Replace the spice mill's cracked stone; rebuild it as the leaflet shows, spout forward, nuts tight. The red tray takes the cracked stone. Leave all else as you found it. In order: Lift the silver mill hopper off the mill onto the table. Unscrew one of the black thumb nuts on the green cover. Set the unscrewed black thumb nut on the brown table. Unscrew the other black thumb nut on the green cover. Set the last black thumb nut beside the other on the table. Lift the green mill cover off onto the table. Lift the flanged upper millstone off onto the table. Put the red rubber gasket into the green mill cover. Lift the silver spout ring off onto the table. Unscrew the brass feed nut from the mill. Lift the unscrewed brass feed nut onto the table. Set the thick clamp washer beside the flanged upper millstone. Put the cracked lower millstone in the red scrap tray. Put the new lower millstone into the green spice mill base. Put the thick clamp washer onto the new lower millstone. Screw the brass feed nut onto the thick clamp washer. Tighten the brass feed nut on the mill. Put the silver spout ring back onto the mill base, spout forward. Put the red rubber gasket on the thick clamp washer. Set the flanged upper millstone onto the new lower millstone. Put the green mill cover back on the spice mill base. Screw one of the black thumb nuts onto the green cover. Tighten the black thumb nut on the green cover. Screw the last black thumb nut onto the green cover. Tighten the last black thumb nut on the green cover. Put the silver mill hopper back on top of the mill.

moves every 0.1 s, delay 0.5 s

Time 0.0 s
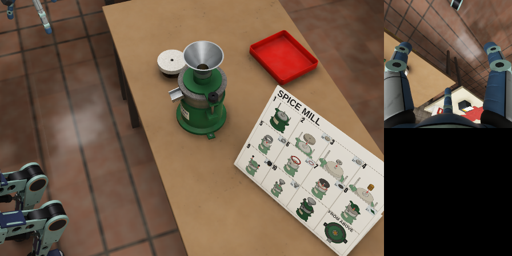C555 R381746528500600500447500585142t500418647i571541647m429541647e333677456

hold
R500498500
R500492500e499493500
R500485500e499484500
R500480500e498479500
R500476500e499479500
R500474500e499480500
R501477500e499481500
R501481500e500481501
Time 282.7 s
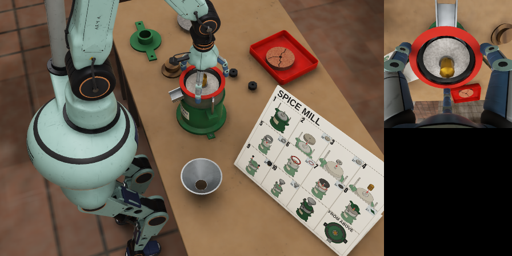C555 R506776486501600503521497598137t500419646i565534647m434535647e452647468

R500500500
hold
R500500500
hold
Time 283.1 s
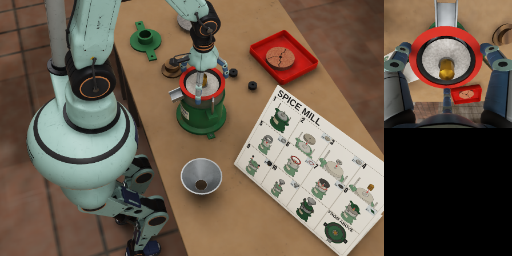C555 R506777486501600502521498598137t500419646i565535647m434535647e454647469

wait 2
Ri495497501m505497501
Rt500501501i498499501m502499501
Rt500499500i501500500m499500500
Rt500497500i503502500m497502500
Rt500495498i504503500m496502500
Ri506505499m495505499
Rt500501500i504504500
Ri502503500m499503500
Rt500503501m500502500
Ri499501500
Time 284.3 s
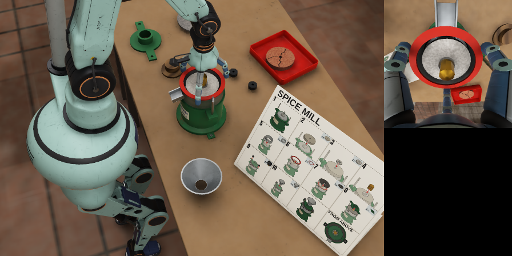C555 R507777486501600502521498598142t500416646i568536646m432536647e454647469

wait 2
R500491500t500490494i508505494m492505494
R500482500i509505494m491505494
R500476500t500492495
R500474501
R500472504499500501500
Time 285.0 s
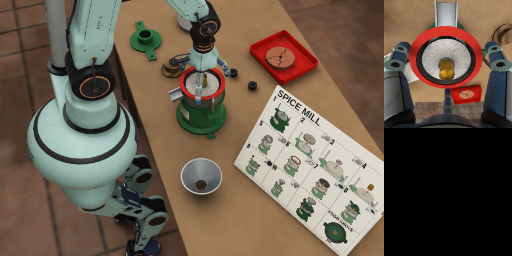C555 R507778486501600502521498598142t500417646i572541646m428541646e454647469

R500473511
R500480526500498500500
R500488541500497500500
R500497550
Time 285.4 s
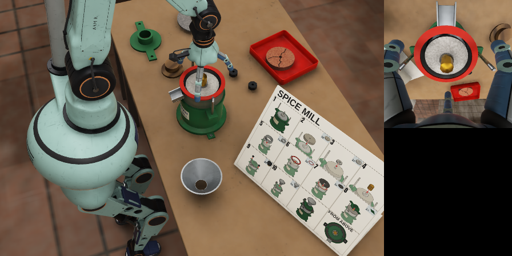C555 R506771486501600502521498598142t500407640i579546641m421546641e448646467

R499503553500497501500
R499507552501497500500
R499510552501497500500
R499512551501497500500
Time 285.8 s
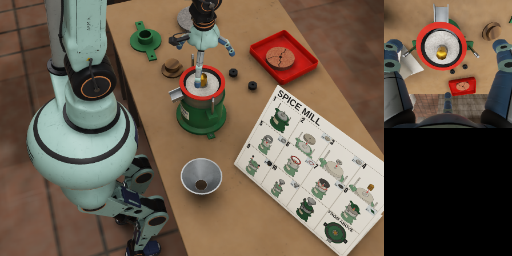C555 R506760492501600501520499598142t500406640i581546640m419546640e442644465

R500513551501498500500
R500515551501497500500
R499517551
R499518550501498500500
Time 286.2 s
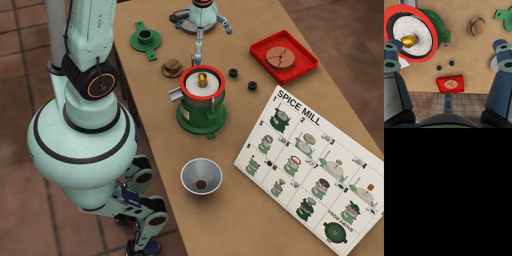C555 R506760514501600500516500599142t500406640i581546640m419546640e450646471

R499519550501497500500
R500520549501497500500
R500521548501497500500
R500522547501497500500
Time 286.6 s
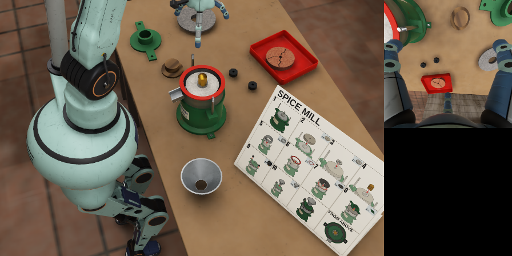C555 R506765537501600499512501599142t500406640i581546640m419546640e460652484

R499524547
R499526546501498500500
R500528546501497500500
R500530544
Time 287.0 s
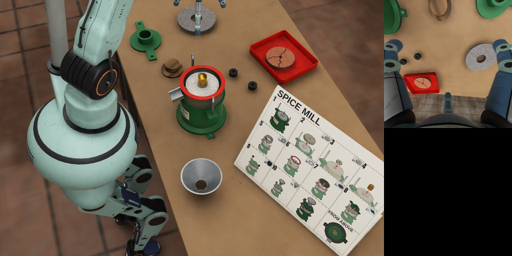C555 R506773559500600499508501600142t500406640i581546640m419546640e466661500

R500534541501498500500
R500535533
R500533524501498500500
R500527515
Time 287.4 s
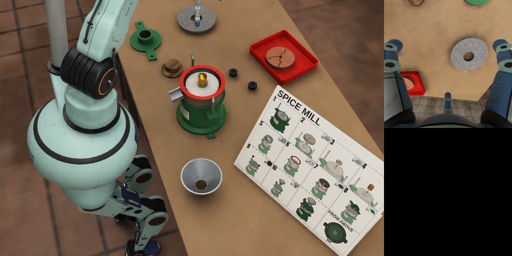C555 R506783579500600499505501600142t500406640i581546640m419546640e470674516

R500519507
R501510502
hold
hold
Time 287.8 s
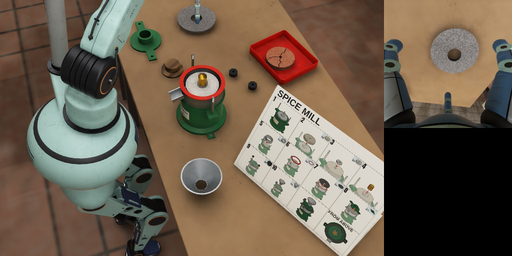C555 R506797597500600499502501600142t500406640i581546640m419546640e473691530

hold
hold
R500507500
R500515501
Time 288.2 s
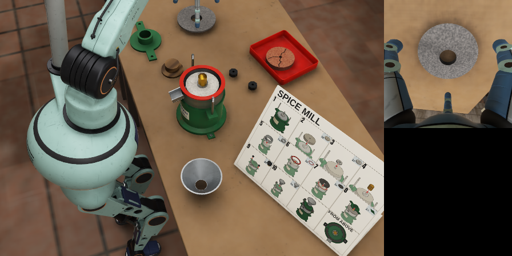C555 R506805601500600499500501600142t500407640i581546640m419546640e473699534

R500522501
R500524500
R500520500
R500514500
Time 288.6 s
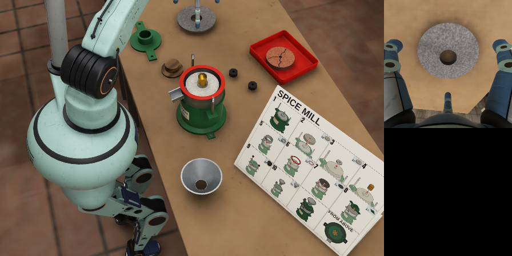C555 R506805601500600500500500600142t500407640i581546640m419546640e473698534

hold
R500502500
hold
hold
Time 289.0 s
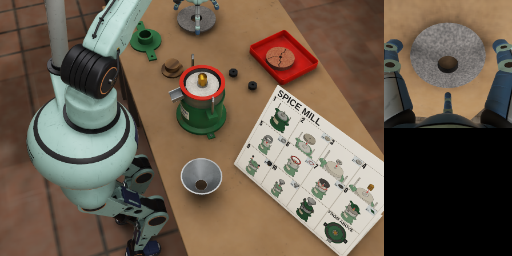C555 R506815601500600499500501600142t500407640i581546640m419546640e474704536

Rt500507504i494497504m506497504
Rt500513507i489494506m512494506
Ri489494506m511494506
Rt500508503i490495503m509495503
Rt500505501i493496501m507496501
Rt500493497i498499501
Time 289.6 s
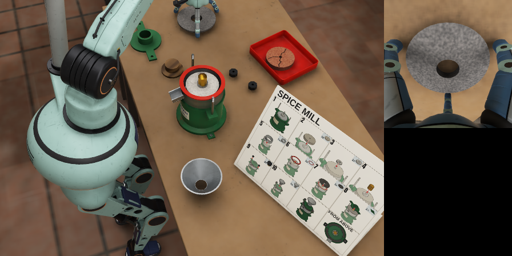C555 R506818601500600500500500600142t500407640i581546640m419546640e475706537

Rt500498499i493495503m506496503
Rt500507503i482489506m516491506
Rt500517506i471483506m527484506
Rt500518505i469483505m530483505
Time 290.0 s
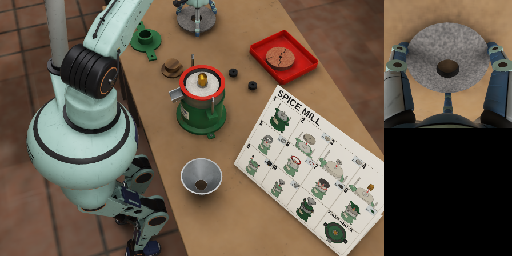C555 R506817601500600500500500600142t500418646i571541646m430541646e475706537

R500501499500500500500
hold
Rt500516504m529485504
hold
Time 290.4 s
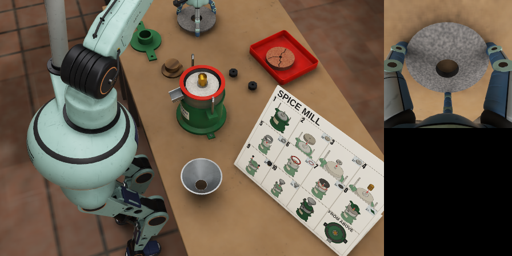C555 R506817601500600500500500600142t500417645i569539646m432538646e475706537

hold
R500491499
R500479497
R500465489501501500500
R500457478500502500500
R501456469
R501461463500502500500
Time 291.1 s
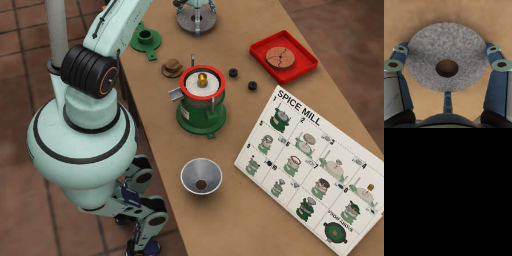C555 R506817601500600500500500600141t500418646i568538647m433538647e475706537

R501465460
R501466458499502500500
R501468456499503500500i469485504m529485504
R501470454
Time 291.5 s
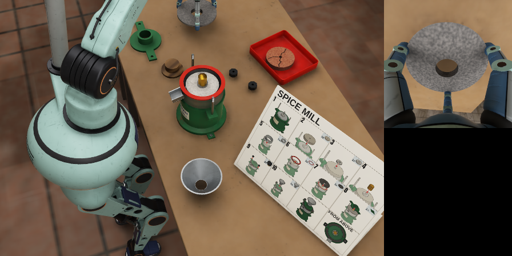C555 R506802594500600500502500600141t500418645i568538647m433538647e474694531

R501471453499502501500
R501472453499503501500
R501474453499503500500
R501475452499502500500
